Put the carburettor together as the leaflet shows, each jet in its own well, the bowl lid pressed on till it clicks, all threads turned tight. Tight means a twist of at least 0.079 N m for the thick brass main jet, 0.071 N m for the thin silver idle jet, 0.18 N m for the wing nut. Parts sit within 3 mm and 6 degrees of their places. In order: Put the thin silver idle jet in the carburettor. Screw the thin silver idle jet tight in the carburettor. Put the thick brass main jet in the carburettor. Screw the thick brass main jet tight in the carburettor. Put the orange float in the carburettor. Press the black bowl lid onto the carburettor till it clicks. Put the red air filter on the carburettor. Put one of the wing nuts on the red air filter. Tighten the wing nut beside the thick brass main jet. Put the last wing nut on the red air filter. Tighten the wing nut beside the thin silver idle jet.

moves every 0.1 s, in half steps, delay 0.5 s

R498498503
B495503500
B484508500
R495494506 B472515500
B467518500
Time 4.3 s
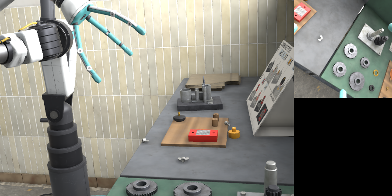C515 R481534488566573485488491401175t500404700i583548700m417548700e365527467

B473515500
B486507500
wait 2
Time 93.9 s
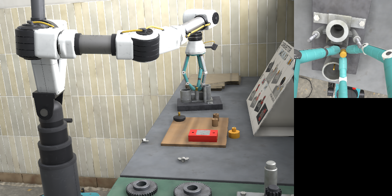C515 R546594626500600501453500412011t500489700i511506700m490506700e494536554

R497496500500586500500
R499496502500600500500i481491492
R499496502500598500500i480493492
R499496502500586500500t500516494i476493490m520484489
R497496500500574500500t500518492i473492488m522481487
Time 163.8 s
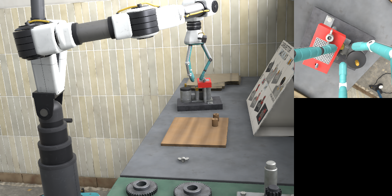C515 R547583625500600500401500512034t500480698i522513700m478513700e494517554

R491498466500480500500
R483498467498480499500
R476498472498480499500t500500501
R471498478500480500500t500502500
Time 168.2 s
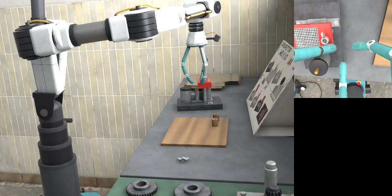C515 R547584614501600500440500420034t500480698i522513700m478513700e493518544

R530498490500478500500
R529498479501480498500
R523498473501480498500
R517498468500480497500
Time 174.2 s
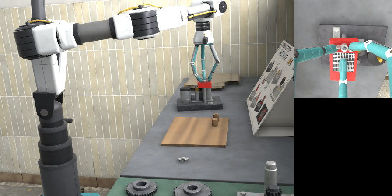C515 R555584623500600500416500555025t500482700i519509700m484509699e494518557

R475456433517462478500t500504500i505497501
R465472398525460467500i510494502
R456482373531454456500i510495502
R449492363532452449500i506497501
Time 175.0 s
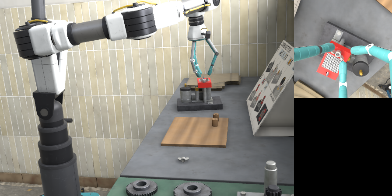C515 R551577609516598513402514511034t500476699i518513699m480512699e488517527

R447502362512460439500e290546360
R450502364504462445500
R455500365494464452500
R458500364484464462500
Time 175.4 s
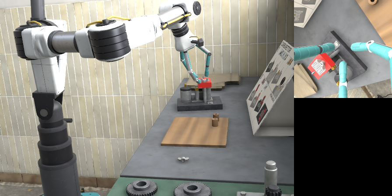C515 R545576590537587533409542493035t500476699i520512699m480512699e472524498

R459498366473466472500
R462494368465464483500
R463492371455464493500
R464492372448462506500
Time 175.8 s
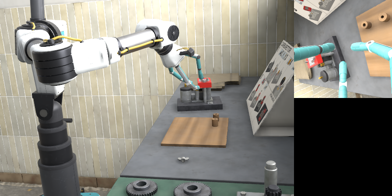C515 R537575566554567550434571476035t500476699i520512699m480512699e433533470

R465492375441460515500
R468496377439458524500
R470506381438458528500e544484508
R471520387443458532500
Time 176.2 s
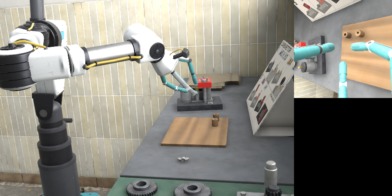C515 R531575544553569549450572452035t500476699i520512699m480512699e416531465

R472538395449460531500
R474558402454462530500
R478578410459466527500
R478592417464466528500
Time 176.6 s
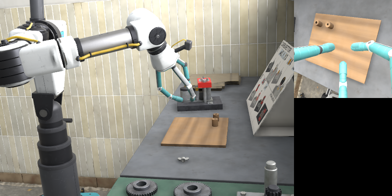C515 R526576525539585536457551425035t500476699i520512699m480512699e416530465

R479600421468468526500
R483590434473472522500
R487558457483482515500
hold
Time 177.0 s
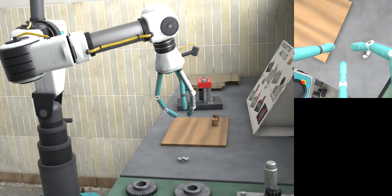C515 R520586505516598515472519406035t500476699i520512699m480512699e424529467

hold
R497500500497500500500
hold
hold
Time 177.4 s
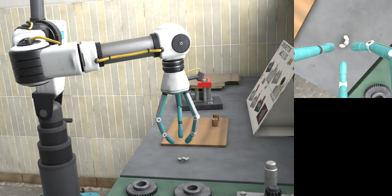C515 R516601492502600502486502401035t500476699i520512699m480512699e428531469

R508526506500498500500
R516554509
R515568507499496502500
R510562500498498499500
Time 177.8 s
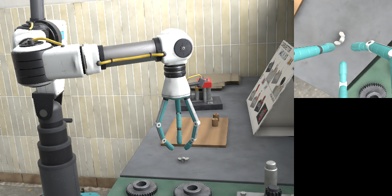C515 R516602491500600500488500401035t500476699i520512699m480512699e429531469

R502538491
R498518483
R496502482
R498494483500500500500
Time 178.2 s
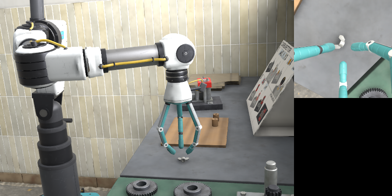C515 R517607492500600500488500401035t500476699i520512699m480512699e430532469

R497490485
R497490485
R497490485
R497492485
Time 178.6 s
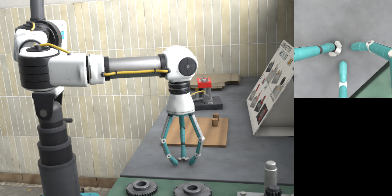C515 R518614490500600500489500401035t500476699i520512699m480512699e431535470

R497488485
R494482488
R488460503
R481442515e486482495
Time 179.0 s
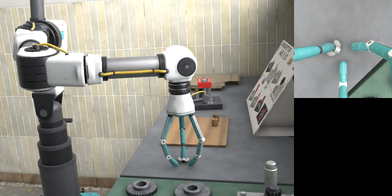C515 R518613487500600500489500401035t500476699i520512699m480512699e430534469

R483446519e492482497
hold
hold
hold
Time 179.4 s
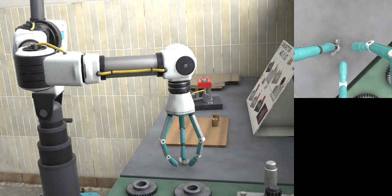C515 R517610485500600500489500401035t500476699i520512699m480512699e429534469

hold
R498496503
hold
R498496503
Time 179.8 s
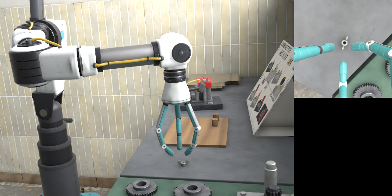C515 R515604487500600500489500401035t500476699i520512699m480512699e428531468

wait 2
R509518502500482500500
R516542502500466500500t500505498i494497498m506496498
R516556502500466500500t500502500i498499500m502499500
R512552501500478500500t500502500i497499500m503498500
R503534502t500507498i491495497m509495497
R499516502t500499500i501500500m500500501
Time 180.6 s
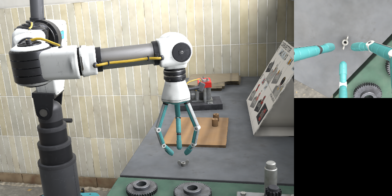C515 R515604487500600500490500401035t500476699i520512699m480512699e428531468

Rt500504499i494497498m506497498
Rt500498502i504502502m495503502
Rt500502500i497498500m503498499
Rt500498501i504502502m495502502
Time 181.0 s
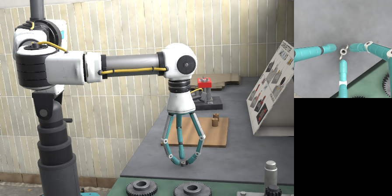C515 R518613487500600500506500400023t500481698i515509698m485509698e430534469

Rt500503500i498499501m502499501
Rt500503501i498499501m502499501
Rt500504500m504498500
Rt500504500i496498500m504498500
Rt500505500i496498500m504498500
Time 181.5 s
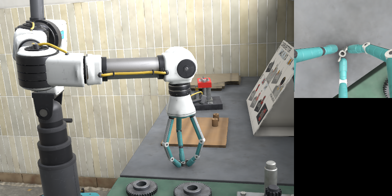C515 R518614487500600500506500400020t500482699i513508698m487508698e430534469

Rt500499500i496498500m504498500
Rt500499500i500499500m505497500
Rt500504498i496497498m504497498
Rt500511497i491495496m507495496
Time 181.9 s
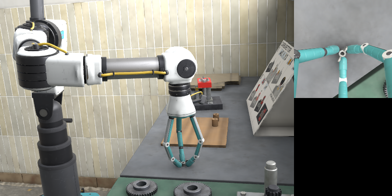C515 R518614487500600500506500400014t500486699i511507699m489506699e430534469

Rt500514496i486493494m512493494
R499492502i486492494m513492494
R499484502i487491494
R499470502i487490494m513491494
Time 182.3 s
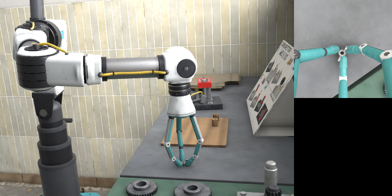C515 R518614487500600500506500400011t500486699i510505700m491505700e430534469

R498454503
R498436503
R498420503
R499426502
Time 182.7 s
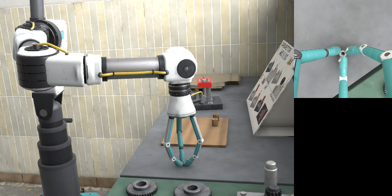C515 R518613487500600500506500400009t500489699i509506699m491506699e430534469

R499448502
hold
R498490503
hold
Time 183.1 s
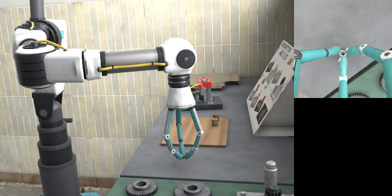C515 R518606487500600500506500400009t500489699i509506699m491505699e430533469

Ri487490494m513493495
R500490507501500498500t500507497i491492496m508496497
R504460528506502492500
R508426552514502485500
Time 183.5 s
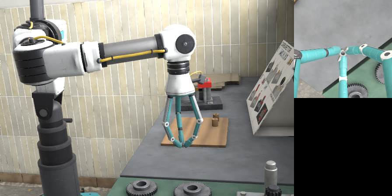C515 R518599487500600500506500400009t500489699i509506699m491505699e430531469

R511398571520504480500t500508498
R511390581525506477500
R513396588527506475500e482482494
R516406595531506473500t500509497i489492495m509495497
